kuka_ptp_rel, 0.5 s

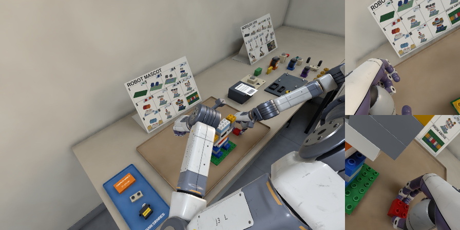R joints 23 46 -72 108 -1 -59 76, 426 -175 25, 0 0 -100, 100 4 0, 26, tips 15 26 124, 24 67 126, 6 67 125, -10 40 61, -21 40 55. L joints 25 37 -47 124 17 -83 60, 477 128 200, 1 -11 -99, -100 -2 -1, 31, tips 16 -15 107, 16 -78 108, 7 -44 74, -10 -40 66, -21 -39 60. Torso joints 804. Base. Camera 114 480 784, 58 -45 -68, -66 -74 -8

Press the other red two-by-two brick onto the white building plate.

R: PTP_REL {A1 6.52, A2 4.24, A3 3.14, A4 15.76, A5 10.16, A6 -13.55, A7 -3.87}
R: GRIP(10.9)
R: SET_ring({ring_x 0.1, ring_y 0.8, ring_z -3.0})
R: SET_little({little_x -0.4, little_y 1.5, little_z -2.5})
L: PTP_REL {A1 -2.90, A2 10.42, A3 3.69, A4 -8.59, A5 5.45, A6 13.80, A7 -8.53}
L: GRIP(31.2)
